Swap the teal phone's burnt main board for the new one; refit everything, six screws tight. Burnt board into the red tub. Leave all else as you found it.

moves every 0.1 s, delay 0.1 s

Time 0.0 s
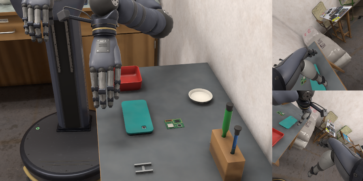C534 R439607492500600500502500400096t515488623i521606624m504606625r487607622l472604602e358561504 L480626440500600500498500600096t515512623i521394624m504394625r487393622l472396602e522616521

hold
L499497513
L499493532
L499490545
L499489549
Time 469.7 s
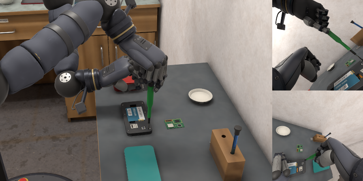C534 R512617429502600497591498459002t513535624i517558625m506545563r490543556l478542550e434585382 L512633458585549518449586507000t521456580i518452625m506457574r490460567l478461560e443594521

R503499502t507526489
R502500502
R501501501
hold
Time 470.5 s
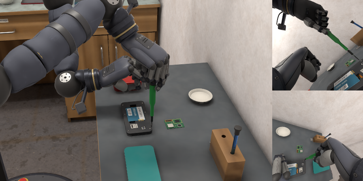C534 R513616429502600497591498459002t516535624i517558625m506545563r490543556l478542550e435585382 L512633458585549518449586507000t521456580i518452625m506457574r490460567l478461560e443594521

hold
R499502499
hold
hold
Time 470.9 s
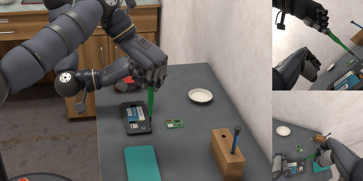C534 R512617429502600497591497459002t516535624i517558625m506545563r490543556l478542550e434585382 L512633458585549518449586507000t521456580i518452625m506457574r490460567l478461560e443594521

hold
R500499500
R500497500
R500498500
R499500500
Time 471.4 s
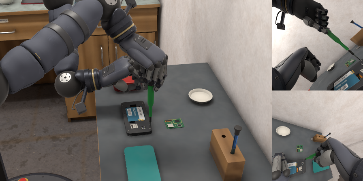C534 R512616429502600497591498459002t516534624i517558625m506545563r490543556l478542550e434585382 L512633458585549518449586507000t521456580i518452625m506457574r490460567l478461560e443594521

R499502500
R500502500
hold
hold
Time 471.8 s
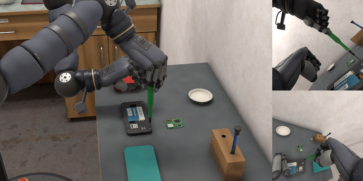C534 R512617429502600497591497459002t516534624i517558625m506545563r490543556l478542550e434585382 L512633458585549518449586507000t521456580i518452625m506457574r490460567l478461560e443594521

hold
R500502500
R500503499
hold
R500504499500499500500
R500504499500493500500
R500503500500485501500
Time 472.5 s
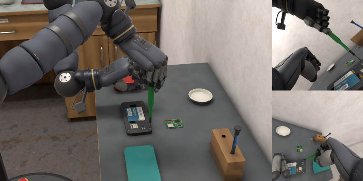C534 R512617429502600498592497461002t516535624i517558625m506545563r490543556l478542550e434585382 L512633458585549518449586507000t521456580i518452625m506457574r490460567l478461560e443594521

R500504500500477501500e496486475
R500504499500470500500e496481469
R500503499500466500500e496478468
R500503500500467500500
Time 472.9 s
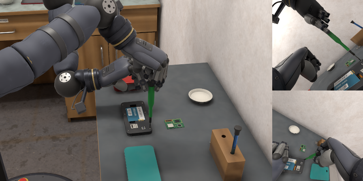C534 R512617429503600498600497496002t517534624i517558625m506545563r490543556l478542550e432580372 L512633458585549518449586507000t521456580i518452625m506457574r490460567l478461560e443594521

R500503500500473500500
R500503500501480501500
R500503500501489501500
hold
